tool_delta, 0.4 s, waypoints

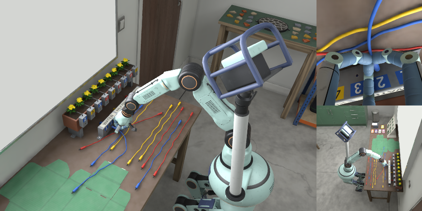R -130 1208 1167, -32 94 11, -92 -29 -26, 0, tips 0 -3 133, 8 8 134, -8 3 132. Base. Camera 1228, 5 65 75, 100 -8 0

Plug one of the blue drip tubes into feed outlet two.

R492511502494495500532t500526473i470479459m529485464 B500500500
